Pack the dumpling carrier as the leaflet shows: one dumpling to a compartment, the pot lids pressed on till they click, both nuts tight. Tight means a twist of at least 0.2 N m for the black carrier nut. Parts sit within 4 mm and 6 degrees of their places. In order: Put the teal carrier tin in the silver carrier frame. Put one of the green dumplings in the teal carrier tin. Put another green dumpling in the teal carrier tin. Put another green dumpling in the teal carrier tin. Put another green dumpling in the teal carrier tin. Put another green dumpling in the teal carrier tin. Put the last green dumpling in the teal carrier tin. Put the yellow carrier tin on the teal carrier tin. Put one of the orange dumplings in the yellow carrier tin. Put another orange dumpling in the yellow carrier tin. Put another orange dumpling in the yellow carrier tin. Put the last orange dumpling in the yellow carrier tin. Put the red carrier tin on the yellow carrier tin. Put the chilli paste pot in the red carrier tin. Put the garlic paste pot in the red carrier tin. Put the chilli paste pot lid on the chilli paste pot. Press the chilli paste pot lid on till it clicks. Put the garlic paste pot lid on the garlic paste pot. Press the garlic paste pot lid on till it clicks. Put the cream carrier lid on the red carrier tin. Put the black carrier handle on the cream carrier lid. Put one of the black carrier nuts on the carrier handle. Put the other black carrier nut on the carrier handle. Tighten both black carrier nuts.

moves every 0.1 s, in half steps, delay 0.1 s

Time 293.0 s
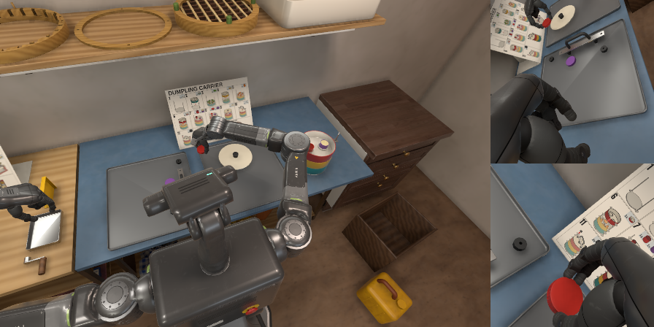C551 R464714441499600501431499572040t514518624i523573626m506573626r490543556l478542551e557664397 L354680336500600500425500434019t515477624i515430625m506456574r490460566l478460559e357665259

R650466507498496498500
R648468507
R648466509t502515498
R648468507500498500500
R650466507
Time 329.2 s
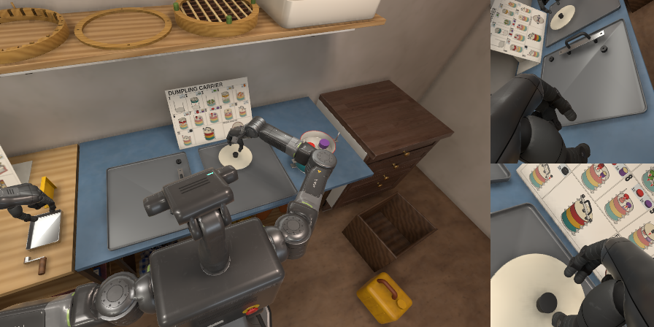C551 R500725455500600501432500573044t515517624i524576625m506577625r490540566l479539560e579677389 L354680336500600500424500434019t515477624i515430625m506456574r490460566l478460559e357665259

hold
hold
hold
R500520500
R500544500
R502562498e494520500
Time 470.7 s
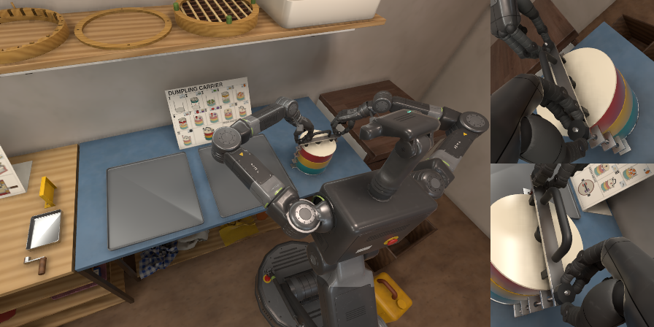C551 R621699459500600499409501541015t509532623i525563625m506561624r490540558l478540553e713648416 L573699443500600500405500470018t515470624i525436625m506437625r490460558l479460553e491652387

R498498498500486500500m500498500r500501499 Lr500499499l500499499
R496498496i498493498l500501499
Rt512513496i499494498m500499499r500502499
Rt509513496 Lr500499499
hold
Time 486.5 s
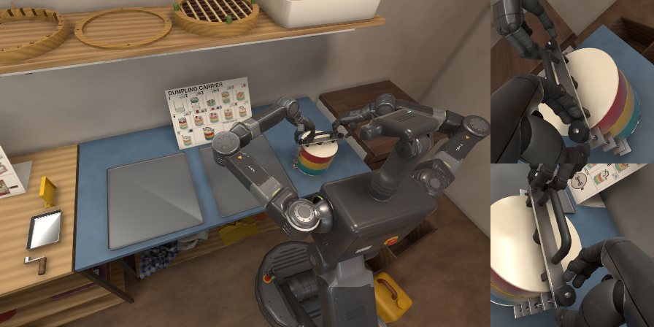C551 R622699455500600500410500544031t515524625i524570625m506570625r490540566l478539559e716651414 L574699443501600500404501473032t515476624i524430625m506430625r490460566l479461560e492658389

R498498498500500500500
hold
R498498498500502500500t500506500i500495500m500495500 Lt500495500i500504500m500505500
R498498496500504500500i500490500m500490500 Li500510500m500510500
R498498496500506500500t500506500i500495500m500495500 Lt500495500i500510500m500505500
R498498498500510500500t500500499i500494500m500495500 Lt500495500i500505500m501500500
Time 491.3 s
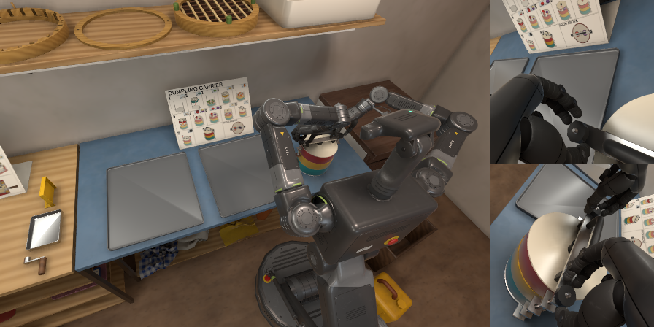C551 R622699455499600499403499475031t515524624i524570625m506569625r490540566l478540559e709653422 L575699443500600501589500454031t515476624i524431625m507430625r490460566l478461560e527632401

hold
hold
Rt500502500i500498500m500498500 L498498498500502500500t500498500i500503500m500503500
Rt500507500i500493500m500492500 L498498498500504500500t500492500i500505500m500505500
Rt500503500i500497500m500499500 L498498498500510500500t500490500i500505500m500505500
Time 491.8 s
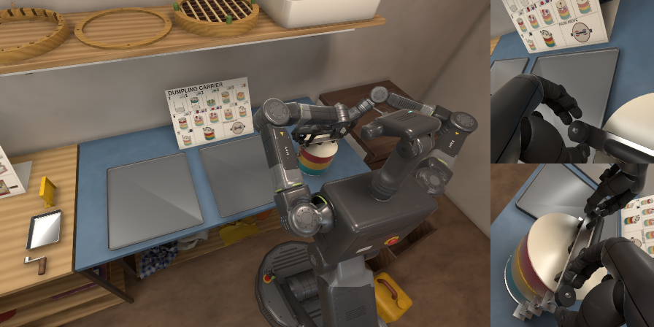C551 R622699455499600499403499475029t515525624i524569625m506568625r490540566l478540559e709653422 L574699443500600500588500453029t515475624i524432625m507432626r490460566l478461560e527632401

Rt501509498i500497499m500497499r500500499l501500499 L498498498500514500500t500496500i500505500m500506500
R498498498t502520493i499493497m500494496r500500497l501500498 L498498498502524500500t500502500i500501500m500503500
Rt504532487i498487495m500486494l501500497 L498498498502534500500t501487496i499507498m499507497r500500499l501500499
Rt504533486i498487496m499487494r500500497 L498498498500540498500t502472490i498512496m499512494r500500497l501500497
Rt503533486i498486496m499485494r500500497l500500498 L498498498500540498500t504463483i497517493m499516491
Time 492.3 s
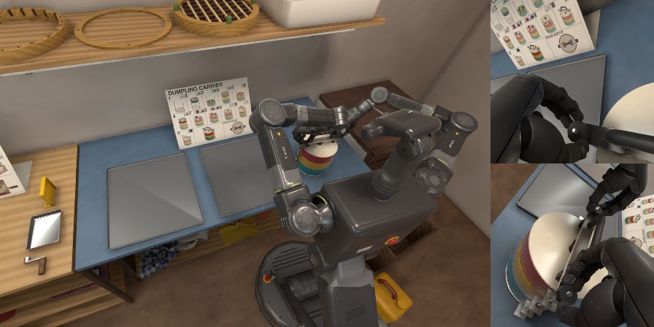C551 R623699455499600499403499475018t516530623i523563624m506563623r490540563l479540557e709653422 L575699443499600500578501437019t516471624i524437625m506437625r490460565l479461559e523632400

Rr500500497l500500498 L498496498500540500500t502464483m500516492r500500497l501500497
Ri498486495r500500497l500501498 L498496498500540500500i498518493m500516492r500500497l501499497e471496486
Rr500500497l501501498 L498496498500540500500t499465484
L498496500502540498500t497466484m499515493r500500497l500500498
Rt504534485i498487495r500501498l500501498 L500496500502540500500t495468486i497518494m499514494l500500498
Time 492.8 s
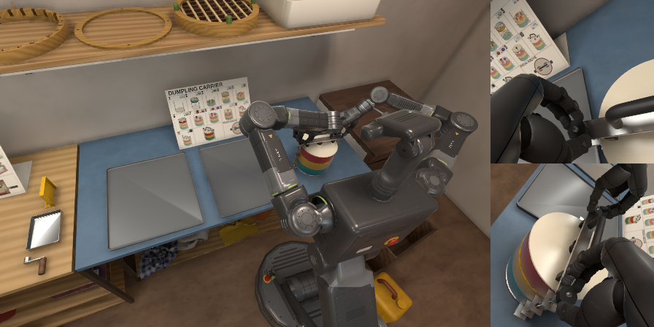C551 R623699455500600499403499475017t515530624i523562624m506563624r490540559l479541554e709653422 L574699443499600500553500415016t522468624i524437625m506439624r490460561l479460555e516632397

L500496498500540500500t493469486i497517494m500512494r500499497l500500498
L500496498500532500500t492471487i498516494m501511495l500499498
R498498498t503534485r499501499l500501499 L498498498500494500500t491472488i498516494m501511495
Lt490472488r499499499l500499499
hold
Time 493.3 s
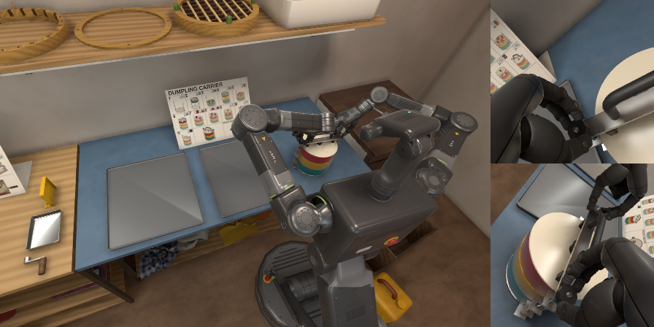C551 R623699455500600499403499475017t515530624i523562624m506563624r490542557l478542552e709654422 L574699443499600500540500408016t521468624i524437625m506438625r490459557l479460552e510633394

Rt503533485r500501499
Lt491472488i498515495r500499499l500499499
Rt502525490i499490496m500489495 Lt496479492i499512496m500509496
Rt500509498i500496499m500496499 Lt497493498i500504499m500503499l501500500
Rt500499500i500501500m500501500r500499501 Lt500501500i500499500m500499500r500501501l500501501
Rt500499500 Lt499501500i499499500
Rt500499500i499502500m500502500 Lt499501500i499498500m500498500
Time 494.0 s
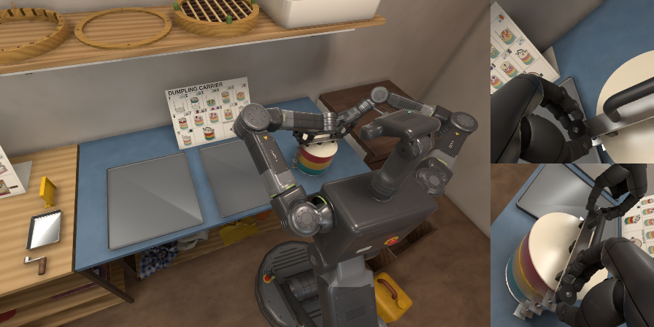C551 R623699455499600500403499475021t516528624i524564624m506564624r490542557l478542551e709654422 L574699443499600500541500409020t521470624i524435625m505437625r490459557l478459551e511633395

Rt500499500i500502500m500502500 Lt499502500i500498500m500498500
Rt500494499i500506500m500506500r500500501l500499501 Lt498506500i500495500m500494500r500500501l501500501
Rt500491500i500509501m500507501r500500503l500500503 Lt496511500i500492500m501490500r500500503
Rt500493501i500507501r500499504l500499504 Lt496507500i500495500m501493500l501501505
Rt500497501i500503501m500504501l501498505 Lt496503500r500499505
Rr500499505 Lr500501505l500501503
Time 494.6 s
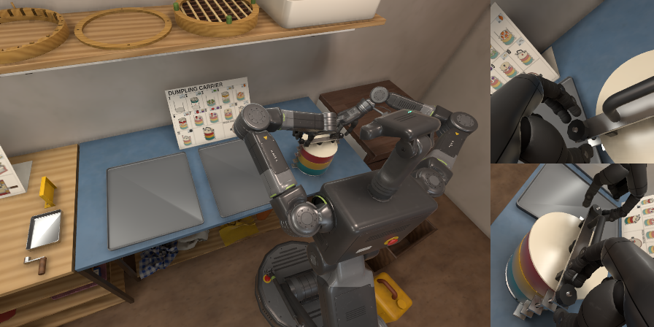C551 R623699455499600500403499476037t515520624i523573625m506571625r490541560l478542554e709654422 L574699443499600500541500409038t518480624i523427625m506427625r490459560l479460554e511633395

Rt500501500m501503500l501499503 Lr500501505l500500502
R498492496m501503500r500501503l500499502 L498494498l500500502
R498468496r500500502 L498468498
R498438496m501503501l500500501 L498440496
R502414496m500501500 L495414492l500500501e496458476
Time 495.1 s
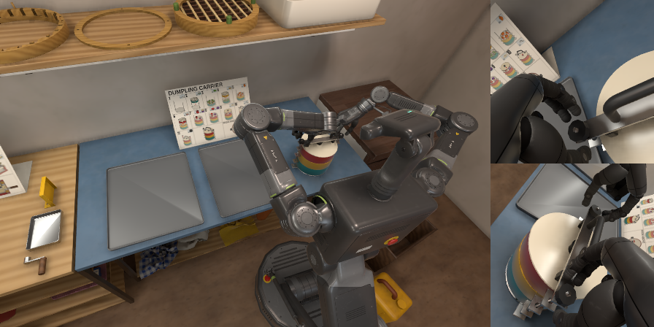C551 R623697455499600499403499476038t515520624i523573626m507574625r490540565l479539559e709653421 L574698443499600500541500409038t515480624i524427625m506427625r490460566l478461558e511633395

R513406493m500499500 L489408485500502500500e490454467
R535416485 L474414470500508500500
R560430476 L457430453500512500500
R578452472e544498453 L440452437500514500500
R585468468e548508447 L435468429500516500500
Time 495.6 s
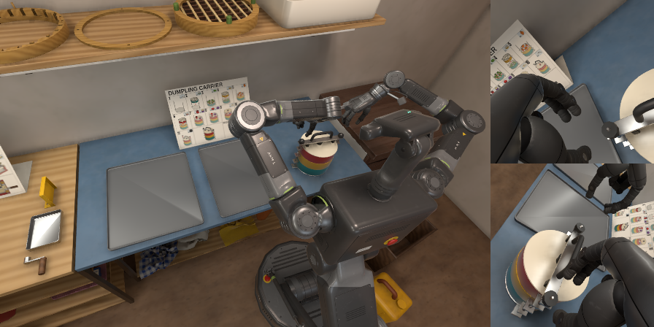C551 R629678453499600500403499476038t515520624i523573626m507574625r490540566l479539559e712649418 L570678438499600500537500407038t515480624i524427625m506427625r490460566l478461559e505624386

R578480470 L441480433500516500500
R566484475 L450486446500512500500
R539490485 L470492468500508500500
hold
hold
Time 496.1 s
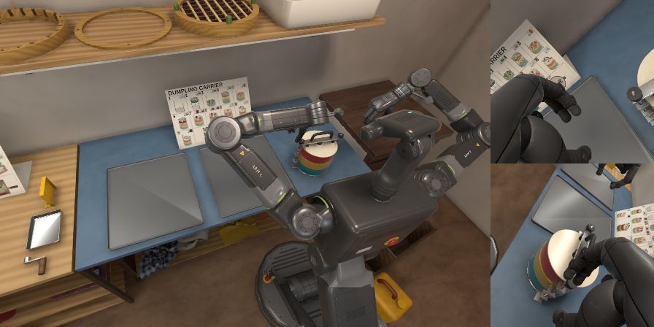C551 R646673447499600500403499476038t515520624i523573626m507574625r490540566l479539559e721652407 L557673424500600501526501404038t515480624i524427625m506427625r490460566l478461559e490625371

hold
R498498500 L498498500
hold
L496498498
hold
L496498500
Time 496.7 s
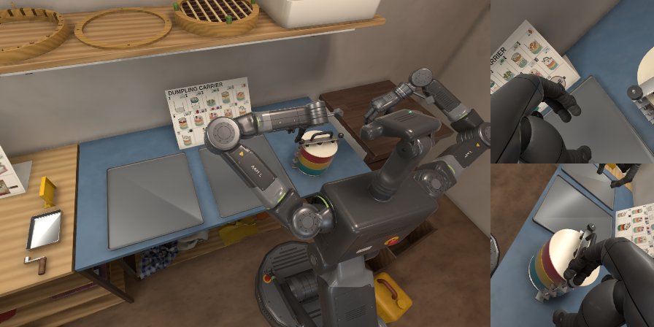C551 R647673447499600500403499476038t515520624i523573626m507574625r490540566l479539559e721652407 L557673424499600501526501403038t515480624i524427625m506427625r490460566l478461559e490625371

hold
hold
hold
hold
hold
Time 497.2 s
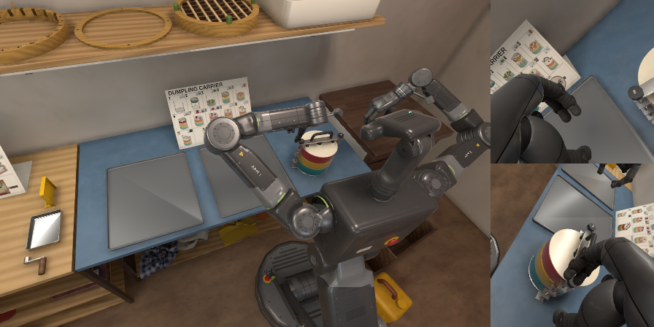C551 R647673447499600500403499476038t515520624i523573626m507574625r490540566l479539559e721652407 L557673425499600501526501403038t515480624i524427625m506427625r490460566l478461559e489625371

hold
hold
hold
hold
hold
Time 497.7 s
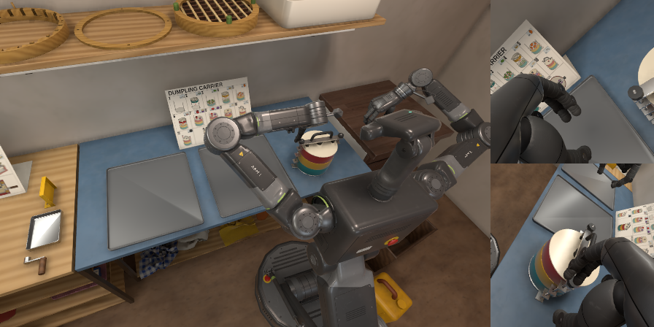C551 R647673447499600500403499476038t515520624i523573626m507574625r490540566l479539559e721652407 L557673425499600501526501403038t515480624i524427625m506427625r490460566l478461559e489625371

done
